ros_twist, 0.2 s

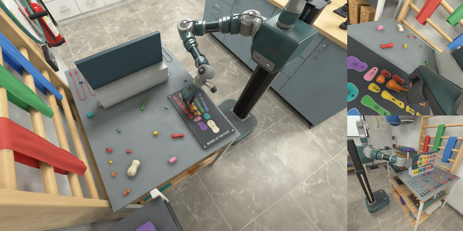R 500 -98 840, 1 3 -100, 99 -14 1, 0, tips 15 36 125, 16 57 126, 7 45 63, -10 43 56, -22 42 51. Base. Camera 878 309 1692, -26 -41 -88, -82 58 -2

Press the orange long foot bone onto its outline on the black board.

twist: {linear: {x: 0.002, y: -0.006, z: -0.036}, angular: {x: -0.01, y: -0.02, z: 0.00}}
gripper: {position: 0.000}
thumb: {thumb_x: 0.000, thumb_y: 0.000, thumb_z: 0.000}
index: {index_x: 0.000, index_y: 0.000, index_z: 0.000}
middle: {middle_x: 0.000, middle_y: 0.000, middle_z: 0.000}
ring: {ring_x: 0.000, ring_y: 0.000, ring_z: 0.000}
little: {little_x: 0.000, little_y: 0.000, little_z: 0.000}
cmd_vel: {linear: {x: 0.000, y: 0.000}, angular: {z: 0.00}}
